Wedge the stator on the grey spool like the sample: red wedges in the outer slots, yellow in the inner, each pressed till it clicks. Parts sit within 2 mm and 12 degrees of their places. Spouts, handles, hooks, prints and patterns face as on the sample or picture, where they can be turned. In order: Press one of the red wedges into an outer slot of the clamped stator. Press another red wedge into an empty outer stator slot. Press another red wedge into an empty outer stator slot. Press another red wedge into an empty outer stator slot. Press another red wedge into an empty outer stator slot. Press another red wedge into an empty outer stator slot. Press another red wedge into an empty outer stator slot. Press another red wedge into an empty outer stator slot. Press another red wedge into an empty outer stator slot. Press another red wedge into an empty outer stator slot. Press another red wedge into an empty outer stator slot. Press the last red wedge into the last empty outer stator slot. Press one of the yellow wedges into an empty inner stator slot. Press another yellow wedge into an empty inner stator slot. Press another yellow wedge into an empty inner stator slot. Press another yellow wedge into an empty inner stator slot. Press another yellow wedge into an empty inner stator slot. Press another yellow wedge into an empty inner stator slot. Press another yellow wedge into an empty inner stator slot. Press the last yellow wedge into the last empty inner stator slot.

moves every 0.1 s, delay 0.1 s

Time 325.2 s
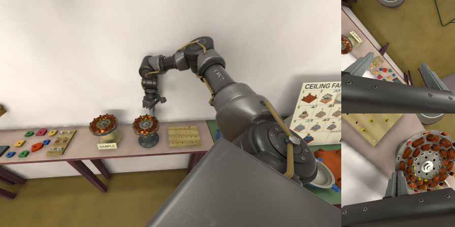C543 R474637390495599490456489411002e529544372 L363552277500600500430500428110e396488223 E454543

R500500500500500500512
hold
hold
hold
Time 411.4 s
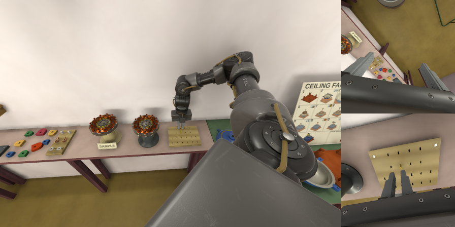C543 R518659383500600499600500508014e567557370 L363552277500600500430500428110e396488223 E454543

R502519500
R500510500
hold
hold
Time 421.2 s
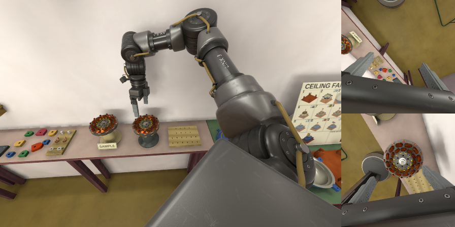C543 R465610373498599488520513597110e525524367 L363552277500600500430500428110e396488223 E454543

hold
hold
hold
hold
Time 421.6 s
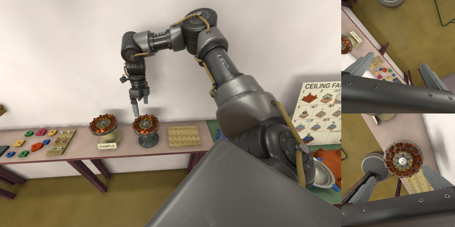C543 R465610373498599488520513597110e525525367 L363552277500600500430500428110e396488223 E454543

done
